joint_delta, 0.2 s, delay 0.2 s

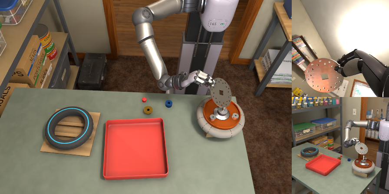R joints 104 51 44 91 69 -73 -151, 537 -80 263, 37 92 -11, 4 10 99, 0, tips 11 35 103, 18 45 105, 2 45 105, -8 36 47. Torso joints 831. Base. Camera 1129 -301 984, -58 -3 -81, -5 100 0

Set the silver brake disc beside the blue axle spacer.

R521622415512388478530500t503515494i499489495m502489494r500500500
